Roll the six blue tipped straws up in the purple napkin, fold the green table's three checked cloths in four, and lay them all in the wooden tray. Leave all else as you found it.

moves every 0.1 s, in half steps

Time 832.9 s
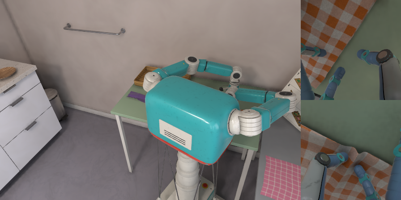C539 R605770523501600502426499567017t500486623i594500610m500516623r404500608e654699472 L619758555499600498418500558032t500522623i596500608m500477623r405500610e549690567

Rt500505500m500495500
R500502497t500505500m500495500 L498498499
Rt500504500m500496500
Rt500505500m500495500
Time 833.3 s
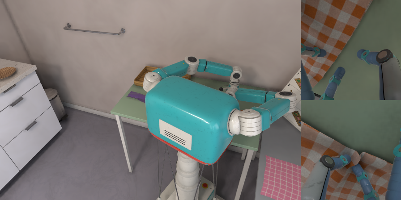C539 R605770523501600502426499567007t500491623i594500610m500511623r404500608e654699472 L619758555499600498418500558032t500522623i596500608m500477623r405500610e549690567

R500504497t500505500m500495500
Rt500505500m500495500
R500504497t500501499m500498499
R500504497t500515491i501500499m500479487r502500502
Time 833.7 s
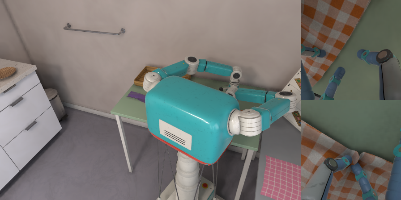C539 R605770523501600502426499567002t500494624i594500610m500509624r404500608e654699472 L619759555499600498418500558032t500522623i596500608m500477623r405500610e549690567

Rt500527479i498500501m500465469r505500504
Rt500533470i496500503m500459455r505500504
R498502499i495500504r505500504
Ri496500503r505500504
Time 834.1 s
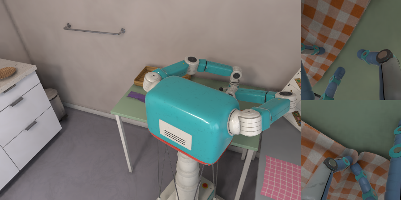C539 R605770523501600502426499567000t500494623i587500616m500508623r409500613e654699472 L619759555499600498418500558032t500522623i596500608m500477623r405500610e549690567

Rm500459456r505500504
Ri498500501r506500504
Rr506500504
R498504499i499500501r506500504
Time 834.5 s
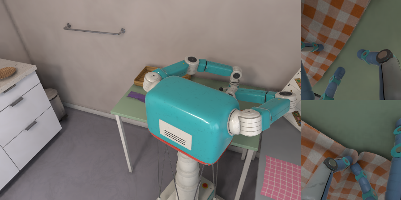C539 R605770523501600502426499567000t500494623i585500618m500508623r416500618e654699472 L619758555499600498418500558032t500522623i596500608m500477623r405500610e549690567

Ri497500502r506500503
Rr503500502
R500502497i499500501r502500501
Rr502500501
Rr501500500
R498504499i501500499r501500500
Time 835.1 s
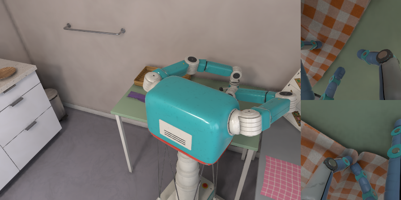C539 R605770523501600502426499567000t500494623i584500619m500508623r421500621e654699472 L619759555499600498418500558032t500522623i596500608m500477623r405500610e549690567

Rr502500501
Rr503500501
Ri498500501
Ri497500502
Ri496500502
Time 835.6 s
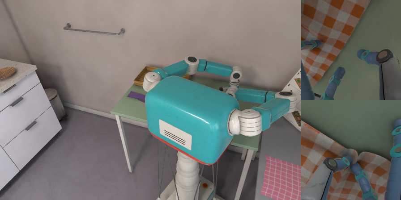C539 R605770523501600502426499567000t500494623i582500619m500508623r425500622e654699472 L619758555499600498418500558032t500522623i596500608m500477623r405500610e549690567

R498498499t500530474m500461462
Rt500528477m500463466
R500498497t500527479i498500501m500465469
R498494496t500526480i497500501m500466471
R498492496t500525481m500467472
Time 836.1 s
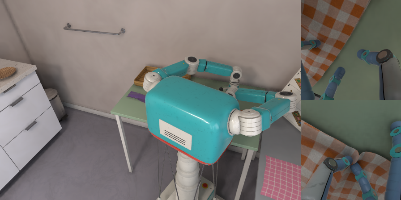C539 R605770523501600502426499567000t500494623i578500621m500508623r425500622e655699472 L619759555499600498418500558032t500522623i596500608m500477623r405500610e549690567

R498490496i498500501m500467473
R499488494t500524482i498500501m500468474
R498490493
R498494493
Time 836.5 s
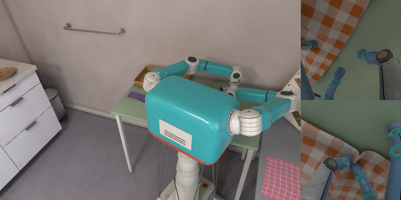C539 R604768522501600502426499567000t500494623i576500622m500508623r425500622e655698472 L619758555499600498418500558032t500522623i596500608m500477623r405500610e549690567

R498496493m500469475
Rt500524483
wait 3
R498496499
R498494499500502500500
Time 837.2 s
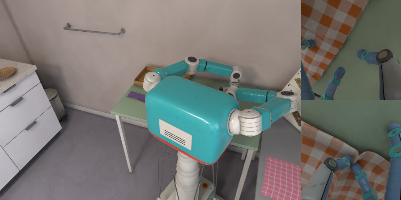C539 R604768521501600502426499567000t500494624i575500622m500508623r425500622e655698471 L619759555499600498418500558032t500522623i596500608m500477623r405500610e549690567

R498492499501504498500
R498492499503504500500
R498492499503504500500
R498492499503506500500
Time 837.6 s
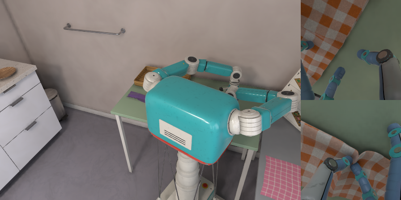C539 R604767521501600503428499569000t500494624i575500622m500508623r425500622e656697471 L619759555499600498418500558032t500522623i596500608m500477623r405500610e549690567

R500490500503506500500
R500490500501506498500
R498490499501504498500t500523483
R498490499503504500500
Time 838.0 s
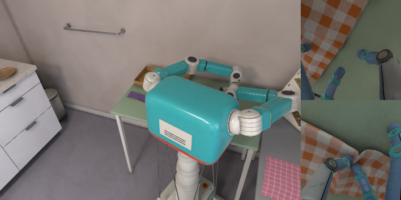C539 R604766521502600505431498572000t500494624i575500622m500508623r425500622e656697471 L619759555499600498418500558032t500522623i596500608m500477623r405500610e549690567

R500492500503506500500
R498492499503506500500
R498490499503506500500
R498490499502506497500
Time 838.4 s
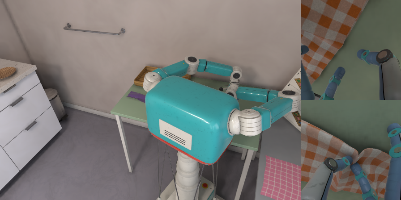C539 R604764521502600507434496575000t500494624i575500622m500508623r425500622e656696470 L619759555499600498418500558032t500522623i596500608m500477623r405500610e549690567

R498492499502506497500
R498492499503504500500
R500490500503504500500
R500492500503504500500
